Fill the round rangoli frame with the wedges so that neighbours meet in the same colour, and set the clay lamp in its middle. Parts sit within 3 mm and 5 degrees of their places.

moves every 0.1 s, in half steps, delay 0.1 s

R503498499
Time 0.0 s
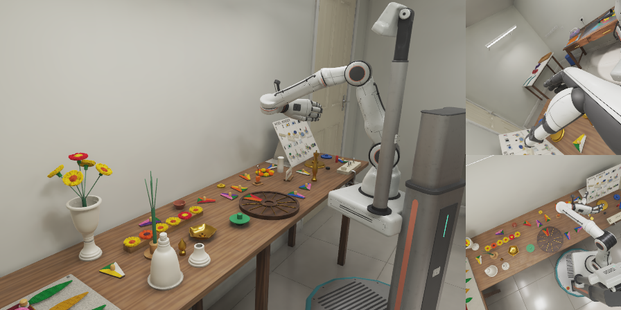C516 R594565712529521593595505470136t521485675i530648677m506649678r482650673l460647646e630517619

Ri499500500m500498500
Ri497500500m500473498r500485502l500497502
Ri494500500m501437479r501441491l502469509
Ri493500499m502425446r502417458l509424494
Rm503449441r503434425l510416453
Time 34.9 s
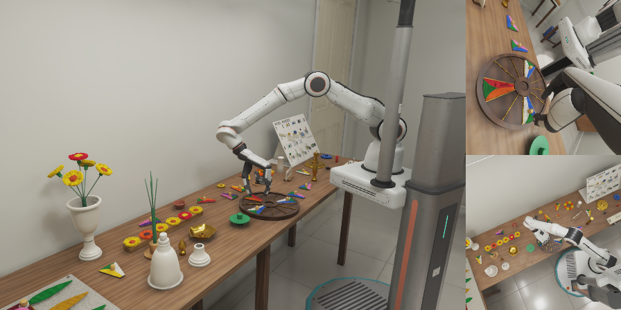C516 R529640607498597475600504509028t521533676i521601678m509564601r486560590l470556584e588522609

R544474591508472506500m500499502r500499501
R546480592510472507500r500499501
R546486592510472507500m500499502r500499502
R547488595510472507500m500499502
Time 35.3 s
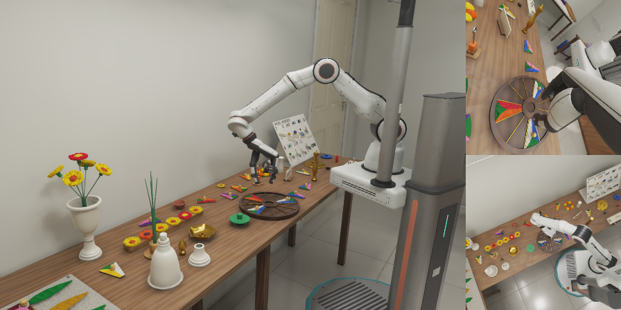C516 R538635627496598480595510529027t521533676i521601678m509563603r486558592l470556584e597511613

R549490595508472506500r500499501
R549490595508472506500
R547492595509472509500
R549494595509470509500
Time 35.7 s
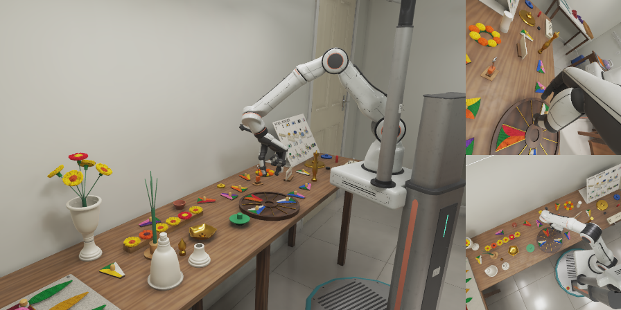C516 R548633648494598484586514549027t521533676i521601678m509562605r486557593l470556584e608502618

R549494595507472508500
R549494595506472510500
R550496594507472512500
R550496592507472512500
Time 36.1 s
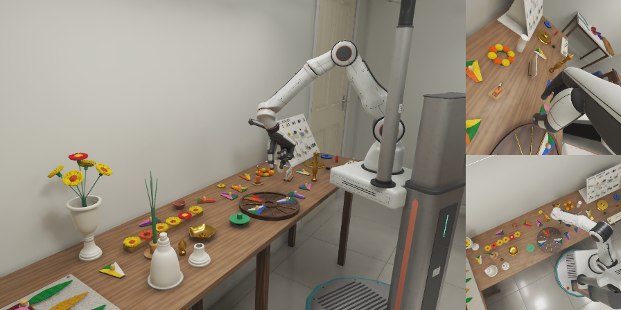C516 R558632669489598485571518568027t521533676i521601678m509562605r486557593l470556584e619496622

R554496594507472512500
R555498592507472512500
R558500591506472514500
R559500589508472515500
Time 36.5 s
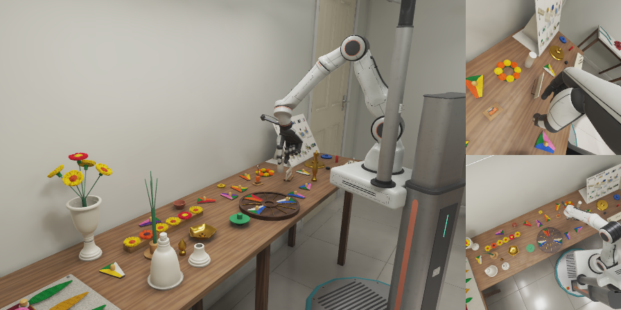C516 R568632689483597486553522582027t521533676i521601678m509562605r486557593l470556584e630492627

R563502589508472515500
R566504588510472516500
R568506583511472519500
R572510580511472519500
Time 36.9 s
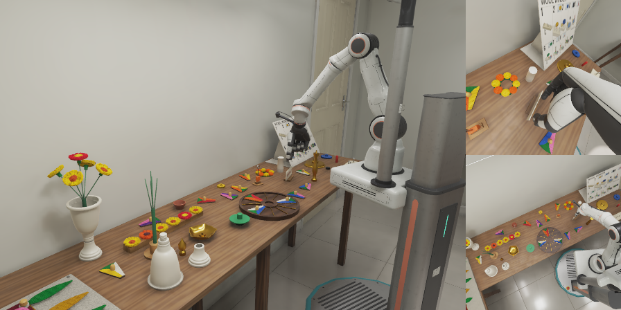C516 R581633709475596485531522593027t521533676i521601678m509562605r486557593l470556584e639490632

R575516575513472518500
R575518566515474519500
R571518555516478517500
R565514550515482514500
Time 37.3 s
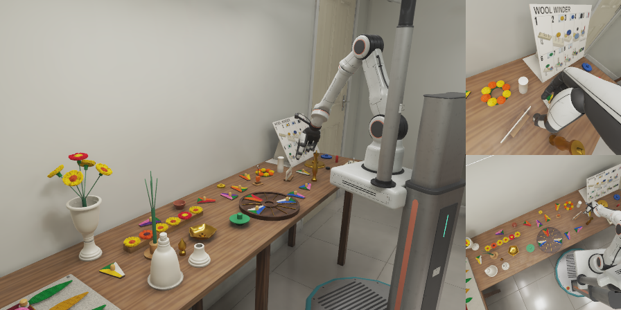C516 R596638723465593487507516598027t521533676i521601678m509562605r486557593l470556584e646493642

R562520546518484513500
R558532536518484513500
R546540525514486512500
R530542515511490510500
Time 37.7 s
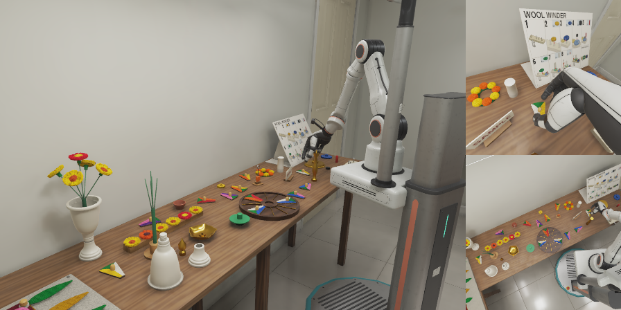C516 R609644732458590492492505600027t521533676i521601678m509562605r486557593l470556584e653499654

R510542507
R491540500504500502500
R486530497
R495512497
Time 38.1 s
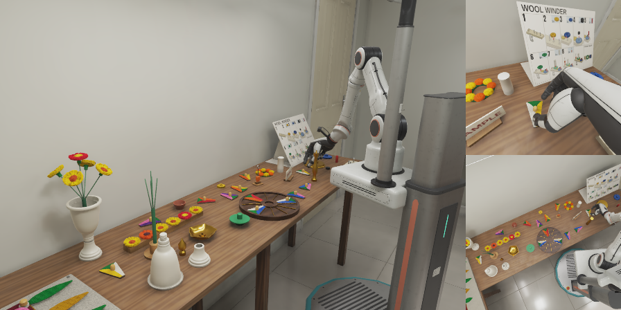C516 R609653734455589494488501599027t521533676i521601678m509562605r486557593l470556584e653505662

hold
hold
R499500497i500499500
R496506500t500504500i500494500
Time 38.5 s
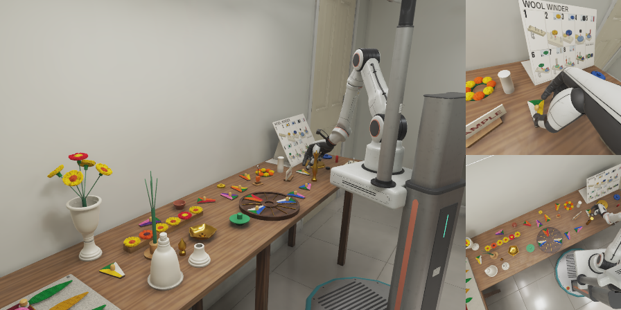C516 R609653734455589495489500599027t521533676i521601678m509562605r486557593l470556584e652505662

R493512501
R492514503t500504500i500494500
R492512503t500503500i500494500
R493510501t500503501i500494500
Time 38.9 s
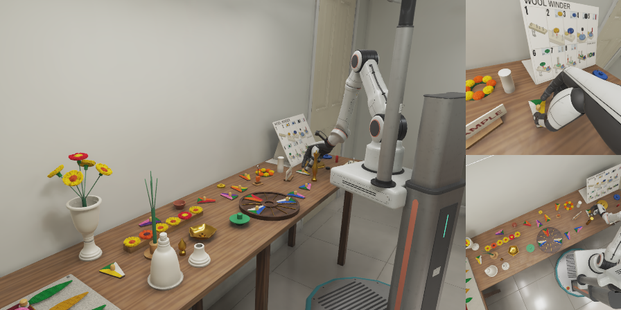C516 R607656735455589495489500599019t522537676i522594678m509562605r486557593l470556584e651508665

R496508500t500503500i500494499
R498506499t499504500i500494500
R500506500t499505500i500495500
R501504498t500505500i501495500
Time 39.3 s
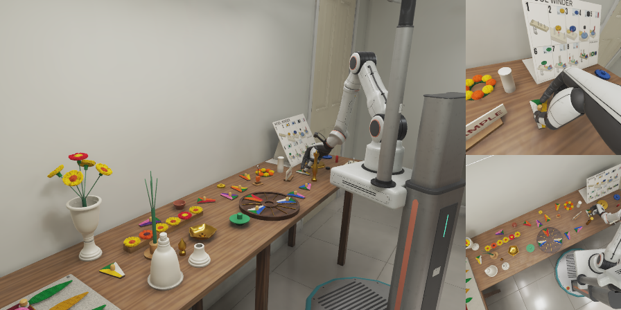C516 R606658735455589495489500599011t521542677i522587678m509562605r486557593l470556584e650509666

R501502498t500505500i501494500
R501500498t500505500
Rt500505500i500495500
Rt500505500i500499500
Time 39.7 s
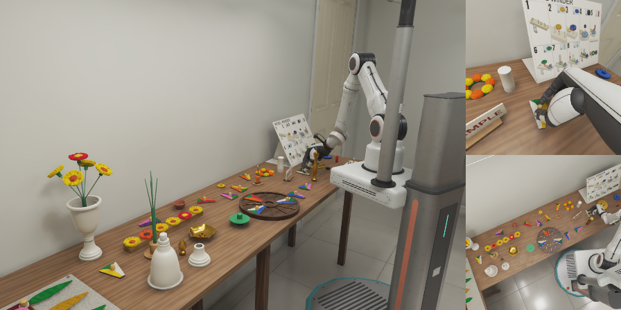C516 R606659735455589495489500599003t521547677i523581679m509562605r486557593l470556584e650510667

R501500498t500504498i501495498
Rt500507497i501491497m500500496r500500497l500500497
Rt500509497i501489496r500500496l501500496
Rt500505499i501494498m500500495r500500496
Rm500500495r500500496l501501496
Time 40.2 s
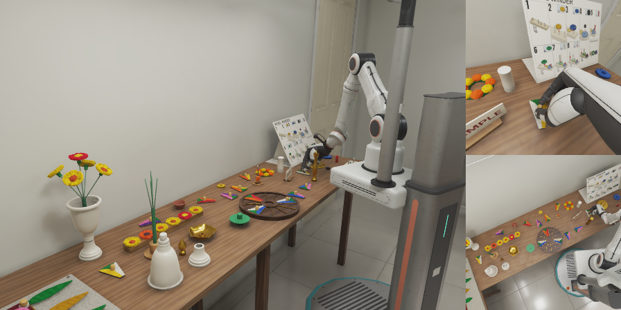C516 R606659735455589495489500599001t522548676i523579678m509562601r486557590l470556581e650510667

Ri501495499r500500496
Rm500500496r500501496l500501497
R501498498m500501496l500501498
R501490498r499502498l500501498
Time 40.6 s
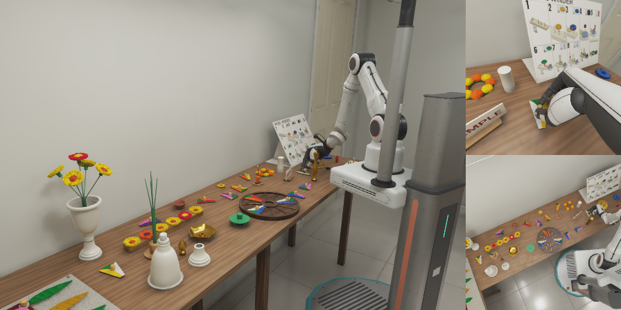C516 R606659735455589495489500599002t522548677i523580679m509562596r486558585l470557577e650510667

R501480498
R501464498
R499450497
R486438493502496501500r500501499
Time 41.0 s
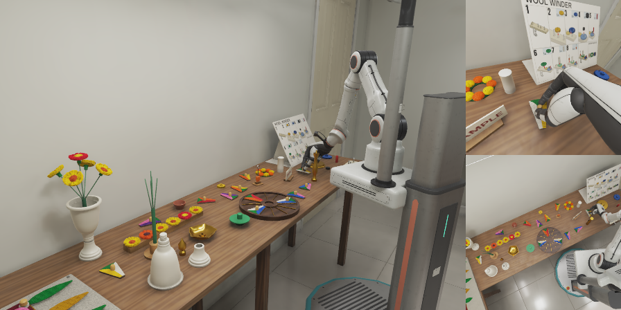C516 R606654735455589495489500599002t521548677i523580679m509563594r486559584l470558576e651505661

R470432485504492500500t501507498i501493498m500500499r500501498l500500499
R452430472504486500500t501508498i501492497m500500498r500501497l500501498
R440434459503482499500t501510498i501491497m500500497l500501498
R431444446502480501500t501511497i501491497m500500497r500501498l500501498
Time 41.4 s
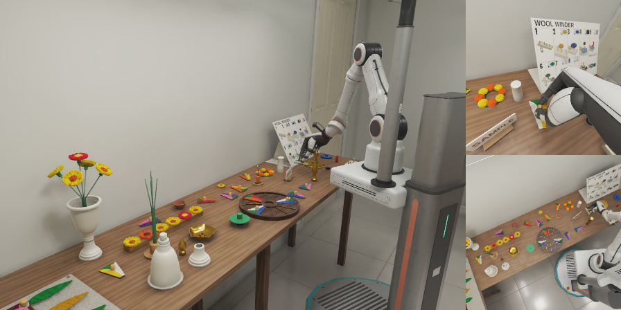C516 R598639730455589494481497598002t521548677i523579678m509563592r486560582l469559574e649496649

R430458434500478500500t501512496i502490496
R432474426497474501500m500501498r499501498
R432486422497474501500t501511497i502489496
R434494416497472501500
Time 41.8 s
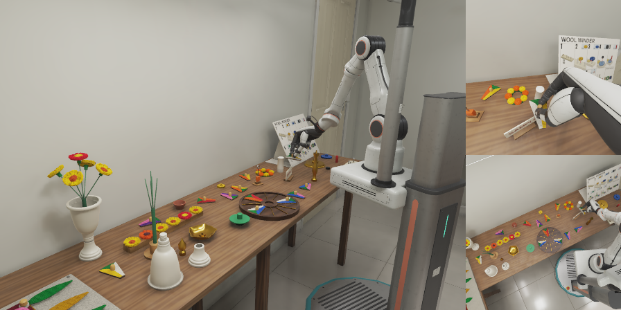C516 R583631716458590487465497594002t521549676i523579678m509564589r486561580l469559573e646492639

R435496414497472501500
R438500414497472501500
R441504413496472503500
R441504413496472503500
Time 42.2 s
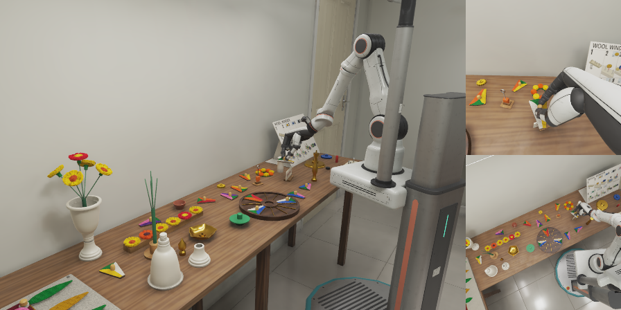C516 R569631696462590478447498585002t521548676i523579678m509564589r485561579l468559572e642490635

R441506413497472501500
R441506411497472501500
R443508412496472500500
R443508412497472501500
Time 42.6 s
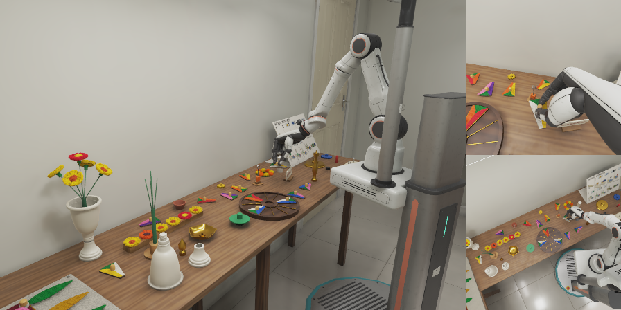C516 R555632677468590470431500572002t521548676i523579678m509564589r485561579l468559572e637491632

R444508410496472503500
R444508410496472503500
R446510411499472502500
R447512409499472502500
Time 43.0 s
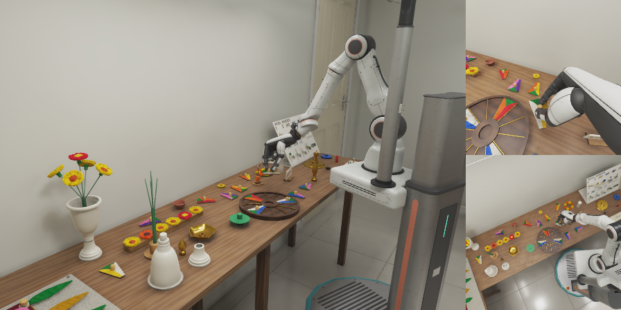C516 R543634657476589463417501556002t521549676i523579678m509564589r485561579l468559572e630492629

R447512409497472501500
R448514412496472503500
R448516407498472504500
R451520409498474504500
